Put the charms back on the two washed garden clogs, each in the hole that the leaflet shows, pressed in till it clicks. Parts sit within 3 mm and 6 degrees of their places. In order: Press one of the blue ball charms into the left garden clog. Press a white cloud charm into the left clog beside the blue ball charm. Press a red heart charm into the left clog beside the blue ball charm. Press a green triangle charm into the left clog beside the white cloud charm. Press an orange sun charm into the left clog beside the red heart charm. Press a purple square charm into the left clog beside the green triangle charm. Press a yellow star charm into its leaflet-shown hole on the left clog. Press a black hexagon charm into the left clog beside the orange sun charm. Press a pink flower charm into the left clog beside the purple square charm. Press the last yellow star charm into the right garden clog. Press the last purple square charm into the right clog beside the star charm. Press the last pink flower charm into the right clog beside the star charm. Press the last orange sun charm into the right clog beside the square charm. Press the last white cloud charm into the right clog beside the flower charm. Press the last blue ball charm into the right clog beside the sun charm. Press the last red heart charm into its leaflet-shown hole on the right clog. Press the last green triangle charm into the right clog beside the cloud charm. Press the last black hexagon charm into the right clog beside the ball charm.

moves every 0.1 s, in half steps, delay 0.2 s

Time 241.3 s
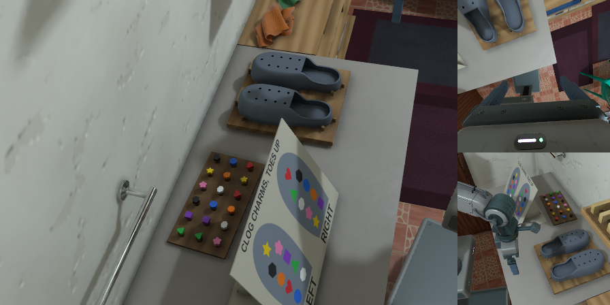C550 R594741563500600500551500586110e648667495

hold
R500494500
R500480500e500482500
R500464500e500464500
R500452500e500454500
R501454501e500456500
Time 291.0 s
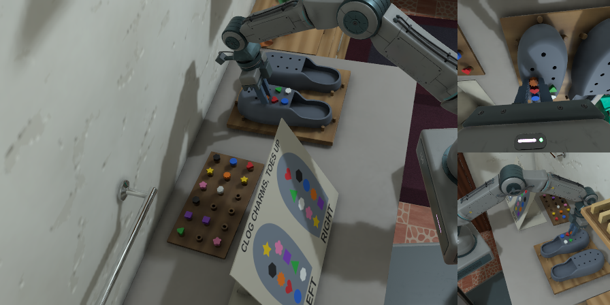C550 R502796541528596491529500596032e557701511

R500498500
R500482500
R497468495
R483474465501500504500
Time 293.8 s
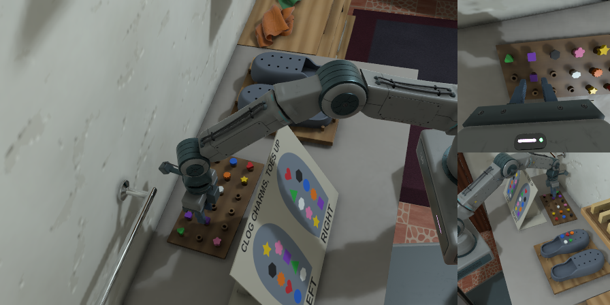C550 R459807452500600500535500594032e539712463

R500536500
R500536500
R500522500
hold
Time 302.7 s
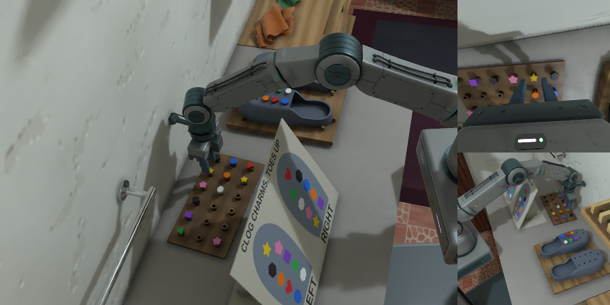C550 R461807491500600500535500594032e541711483

R500536500
R500538500
R498522500
R500510500
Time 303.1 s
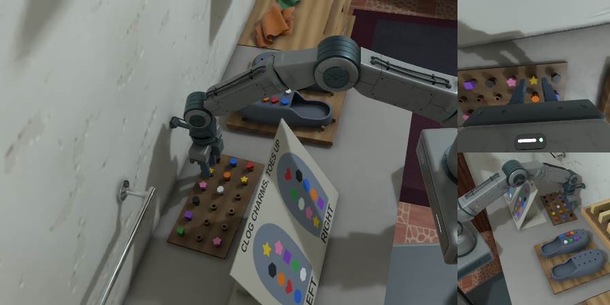C550 R461813491500600500535500594032e540714484

hold
hold
R500498500500500500487
hold
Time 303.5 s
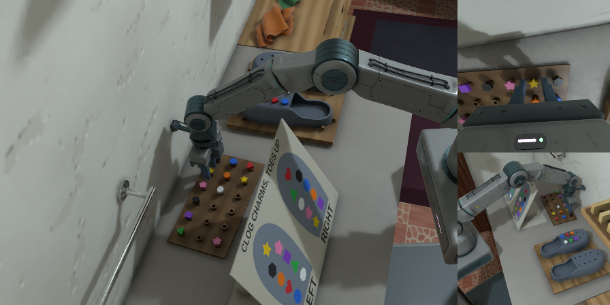C550 R461814491500600500535500594032e540715484

hold
R500500500500500500497
R500496500
R502478500
R503456505
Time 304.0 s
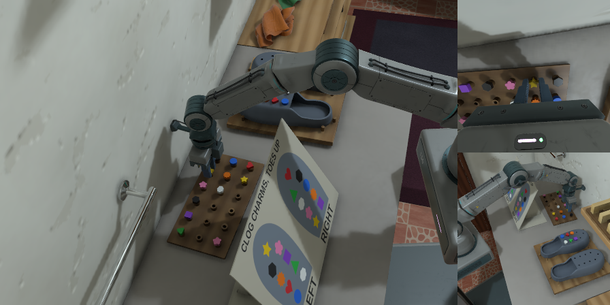C550 R461814491500600500535500594021e540715484

R519452535
R533460570500498500500
R545466592e536458555
R548464595500496500500
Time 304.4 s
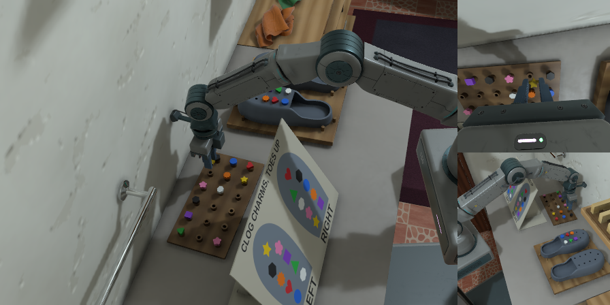C550 R464805498500600500534500594021e543708487

R548462595
R548462597500496500500
R548464597
R548466597500498500500
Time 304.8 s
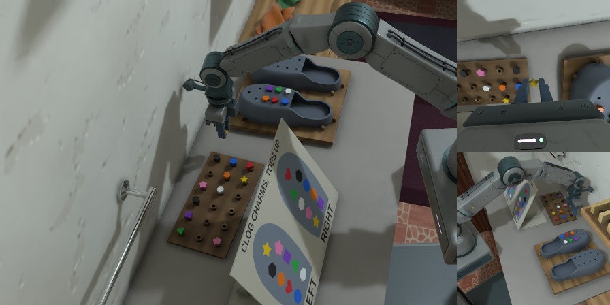C550 R474797518500600500532500595021e552700498

R548468597502498500500
R546472596501496498500
R541478583
R533488568500498500500
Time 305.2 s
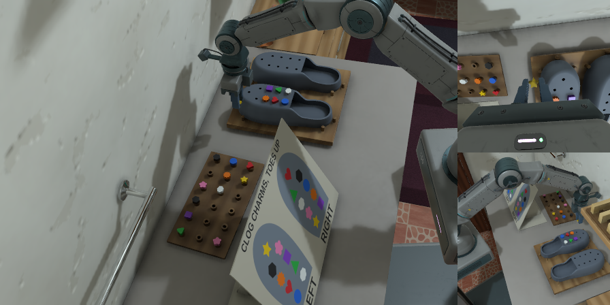C550 R484791539500600500530500595021e559696507

R523494546
R513498530
R505500513
hold
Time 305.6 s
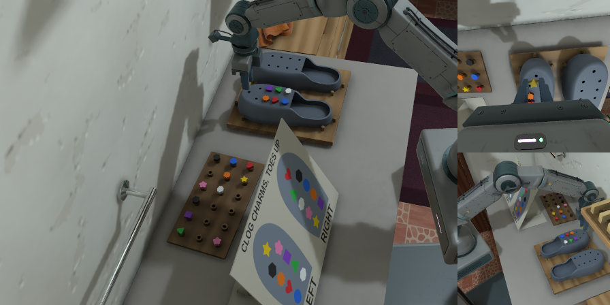C550 R489789550500600500529500596021e562696512

hold
hold
R500520498
R500536498500500500490
R500538500500500500490
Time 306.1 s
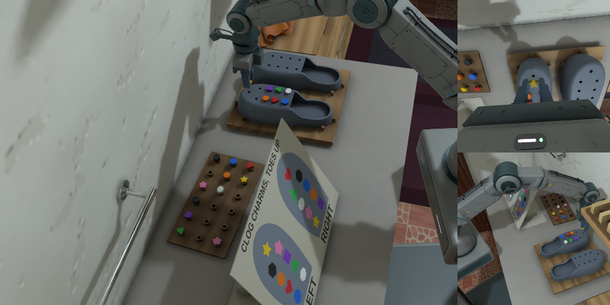C550 R489789550500600500529500596021e562696513

R498528500500500500490
R500530500
R500534500
R500534500
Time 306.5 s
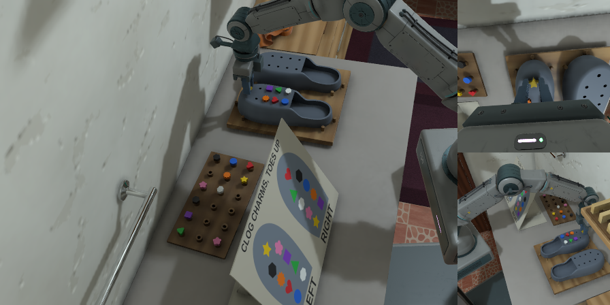C550 R489796550500600500529500596020e560699514

R500538500
R500538500
R500534500
R500514500
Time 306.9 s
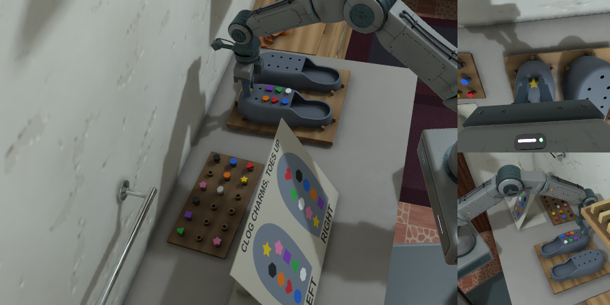C550 R489797550499600501529500596021e560700514

R502496500
R502492500
hold
R500494500
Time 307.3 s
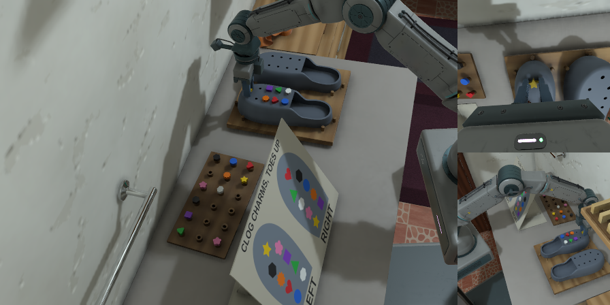C550 R489797550500600500529500596020e560699513

hold
hold
hold
R502502500
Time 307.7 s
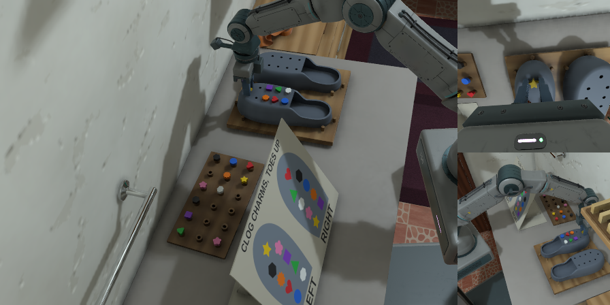C550 R489797550500600500529500596020e560699513

R500504500500500500512
R500504500
hold
hold
R500498500
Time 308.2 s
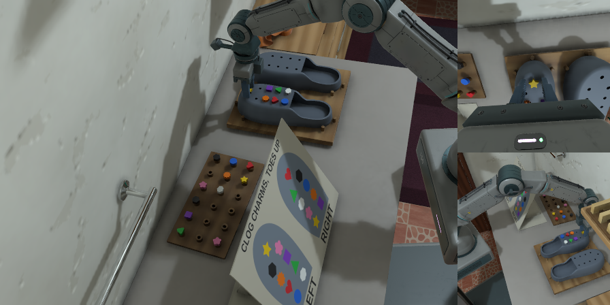C550 R489797550500600500529500596032e560699514

R502484500
R499468494
R485470463500502500500
R468482427
R456498404500502498500
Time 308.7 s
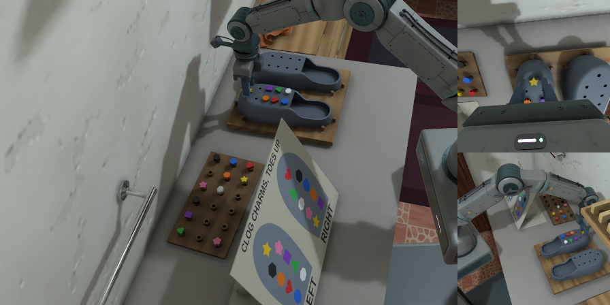C550 R489793549500600500530500596032e561697512

R453506398
R453514398500502500500
R453518398
R455520398500502500500
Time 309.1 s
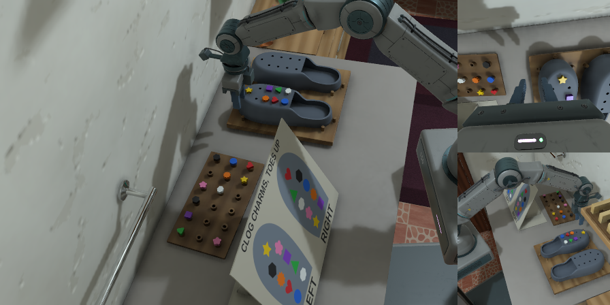C550 R480793530500600500531500595032e555697501

R455522398
R455524398498502500500e467528459
R453524400e469532458
R453526400500502500500e468538452
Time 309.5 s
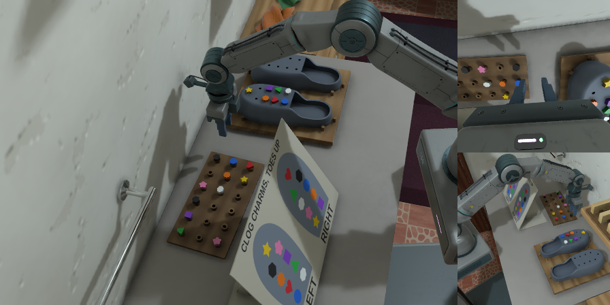C550 R470797508500600500532500595032e548701491

R453526400
R453526400500502500500
R456524404
R461522417500502502500
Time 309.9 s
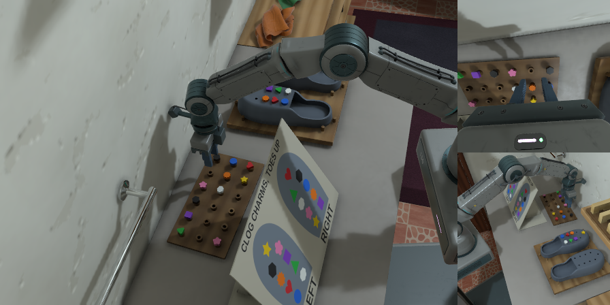C550 R461803487501600500533500594032e541710480

R469516433500502502500
R479510456
R487506472
R494502485
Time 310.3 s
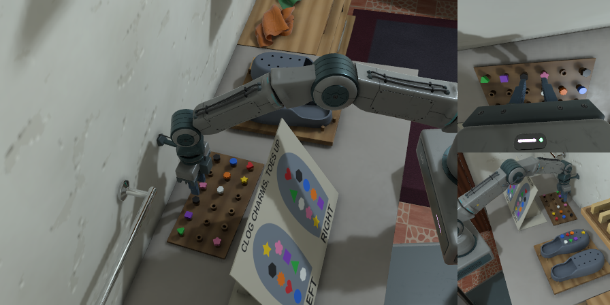C550 R453807470500600500535500594032e537719472

hold
hold
hold
hold
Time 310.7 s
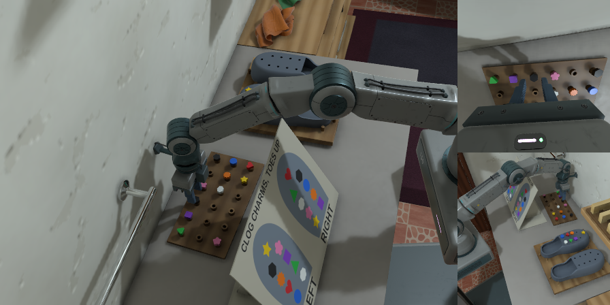C550 R452807468500600500535500594032e536721471

hold
R500520500
R498536500
R498536500
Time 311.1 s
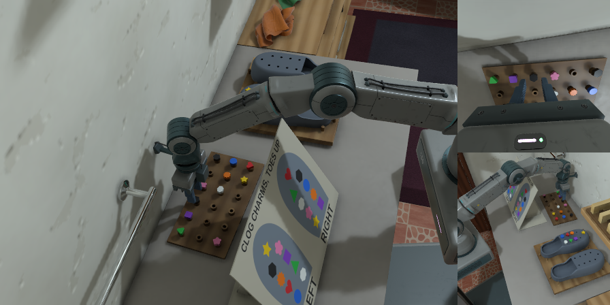C550 R452808468500600500535500594032e536721471

R500522500
R502510500
hold
hold
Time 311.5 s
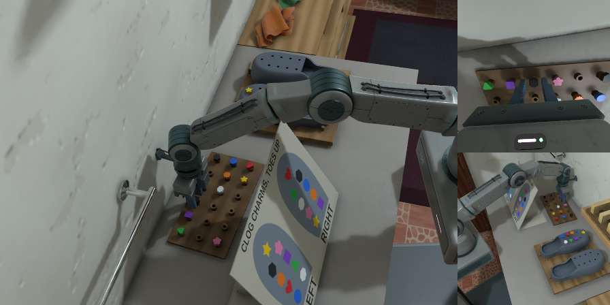C550 R452814468500600500535500594032e535724471

R500500500500500500484
hold
hold
hold
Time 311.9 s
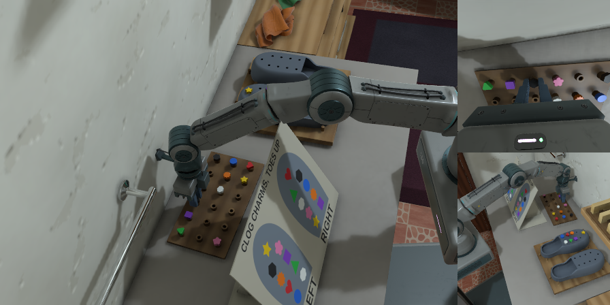C550 R452814468500600500535500594018e535725471

R500496500500500500497
R500476500
R503456505
R521456534
R539470567
R550476587500498500500
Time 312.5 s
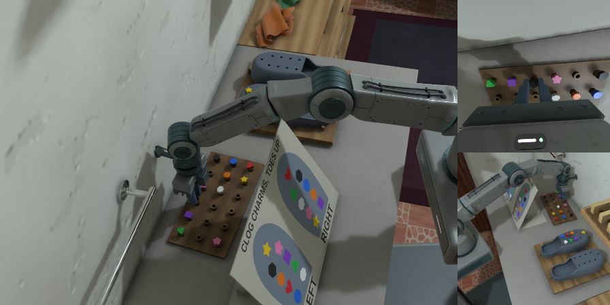C550 R453808468500600500535500594018e537719472

R553474590
R553474592500498498500
R553476592500498498500
R554476594500498500500
